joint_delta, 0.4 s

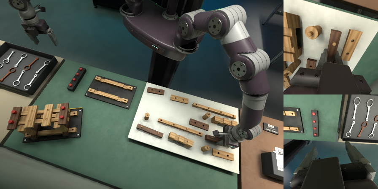R joints 25 53 -7 84 0 50 -64, 510 -394 225, 0 0 -100, 64 -77 0, 94. L joints 69 53 44 47 0 36 47, 228 629 31, 1 0 -100, 89 45 1, 23. Torso joints 879. Base. Camera 650 388 819, -38 -28 -88, -67 74 5

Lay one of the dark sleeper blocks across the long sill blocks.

L468390562590500459480491 B500500500
